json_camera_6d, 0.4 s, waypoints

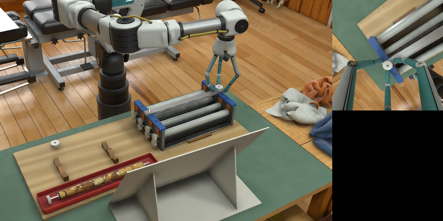R 198 -87 1574, -4 81 58, -85 -34 41, 37, tips 0 -25 200, 22 12 200, -21 12 199. Base. Camera 958, 4 -81 -58
{"arm": {"position": [0.198, -0.087, 1.574], "rotation": [-0.528, 0.475, -0.704, -0.848, -0.336, 0.410], "gripper": 0.037, "thumb": [0.000, -0.025, 0.200], "index": [0.022, 0.012, 0.200], "middle": [-0.021, 0.012, 0.199]}, "base": [0.000, 0.000, 0.000]}

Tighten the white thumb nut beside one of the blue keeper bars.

{"arm": {"position": [0.198, -0.087, 1.575], "rotation": [0.384, 0.550, -0.742, -0.923, 0.192, -0.335], "gripper": 0.037, "thumb": [0.000, -0.025, 0.200], "index": [0.022, 0.012, 0.199], "middle": [-0.021, 0.012, 0.199]}, "base": [0.000, 0.000, 0.000]}
